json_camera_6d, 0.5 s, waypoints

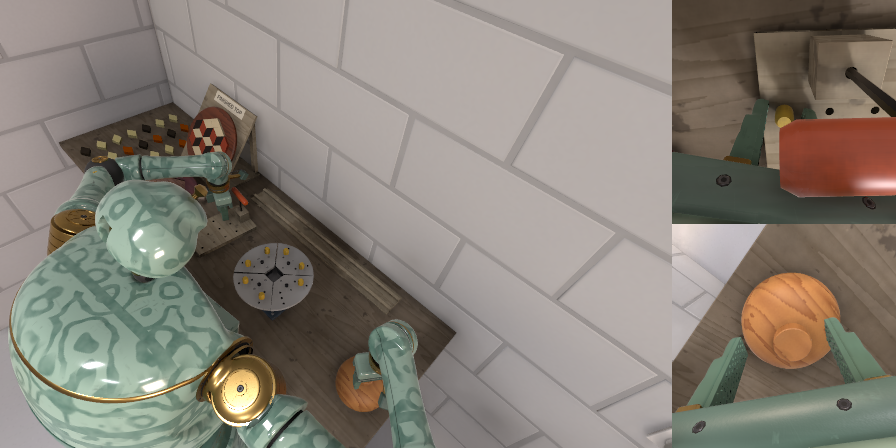R 86 363 873, -11 66 75, -98 6 -19, 70. L -376 -37 1266, -10 66 75, 42 71 -57, 29. Base. Camera 992, 10 -65 -75
{"right": {"position": [0.086, 0.363, 0.873], "rotation": [0.168, 0.753, -0.636, -0.980, 0.058, -0.189], "gripper": 0.070}, "left": {"position": [-0.376, -0.037, 1.266], "rotation": [0.902, -0.255, 0.348, 0.418, 0.711, -0.565], "gripper": 0.029}, "base": [0.000, 0.000, 0.000]}

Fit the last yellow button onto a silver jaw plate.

{"right": {"position": [0.086, 0.363, 0.873], "rotation": [0.162, 0.757, -0.633, -0.981, 0.055, -0.185], "gripper": 0.070}, "left": {"position": [-0.376, -0.037, 1.266], "rotation": [0.899, -0.261, 0.351, 0.425, 0.710, -0.561], "gripper": 0.000}, "base": [0.000, 0.000, 0.000]}
